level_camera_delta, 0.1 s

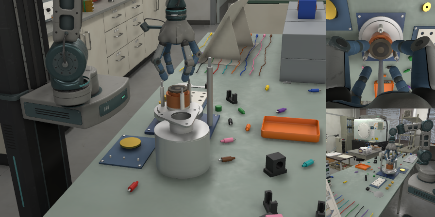R 26 393 1216, 0 100 0, 88 1 47, 65, tips 0 -43 157, 42 0 157, 0 42 157, -42 0 157. Base. Camera 567, -2 39 92, 100 4 0

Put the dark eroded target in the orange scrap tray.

R500501500500500500501t500500500i500500500m500500500r500500500 B500500500
